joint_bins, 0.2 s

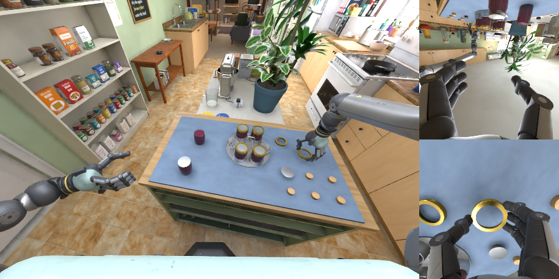R joints 99 50 -126 64 -66 17 -108, 584 -506 944, 0 -1 -100, -84 -55 1, 60, tips 0 -39 144, 23 33 146, 0 39 147, -23 32 146. L joints 79 105 -121 120 15 52 -30, 394 297 1115, 44 -90 -2, 90 44 1, 84, tips 0 51 145, 23 -50 146, 0 -50 147, -23 -50 147. Torso joints 819. Base. Camera 133 0 1544, 67 1 -74, 1 -100 0

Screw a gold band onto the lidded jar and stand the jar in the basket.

145 131 129 152 117 123 115 92 128 128 128 128 128 128 128 128 128 128 128 128 128 128 128 128 128 128 128 170 128 128 128 128 128 128 128 128 128 128 128 128 128 128 128 128
